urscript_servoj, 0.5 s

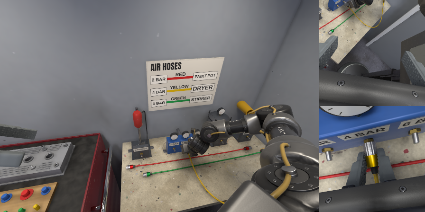R joints 54 71 -89 110 -39 -47 -46, 463 -495 56, 47 -23 -86, -41 -91 2, 20. L joints 93 37 -50 118 -65 34 -63, 408 56 535, -18 -81 -56, -94 -3 34, 110. Torso joints 870. Base. Camera 123 -52 735, 68 -48 -56, -58 -82 0
servoj([0.9338, 1.2445, -1.5490, 1.9256, -0.6736, -0.8166, -0.8054]) # right
rq_move(210) # right
servoj([1.6293, 0.6494, -0.8749, 2.0547, -1.1416, 0.5966, -1.0981]) # left
rq_move(0) # left
set_torso([0.870])
set_base([0.000, 0.000, 0.0000])

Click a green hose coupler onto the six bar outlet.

servoj([0.9377, 1.2489, -1.5459, 1.9392, -0.6917, -0.8229, -0.7868]) # right
rq_move(161) # right
servoj([1.6289, 0.6507, -0.8747, 2.0547, -1.1418, 0.5975, -1.0990]) # left
set_base([0.000, 0.000, -0.0005])
